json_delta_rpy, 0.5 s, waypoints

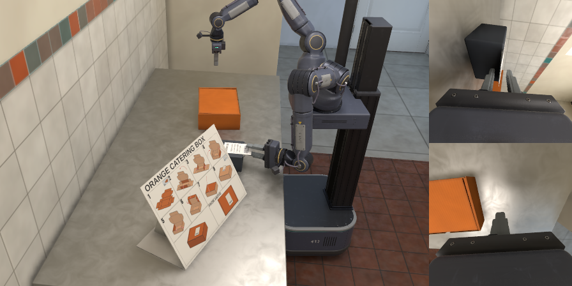R 543 -227 181, 0 0 -100, 1 -100 0, 0. L 414 415 76, 88 -47 -8, 9 -2 100, 26. Base. Camera 592 1837 1046, -2 -83 -55, -100 1 2

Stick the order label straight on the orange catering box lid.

{"right": {"position": {"x": 0.0, "y": 0.1, "z": 0.2}, "rotation": {"roll": 0.5, "pitch": 0.3, "yaw": -0.1}}, "left": {"position": {"x": -0.5, "y": -0.2, "z": 0.2}, "grip": 0.00}}
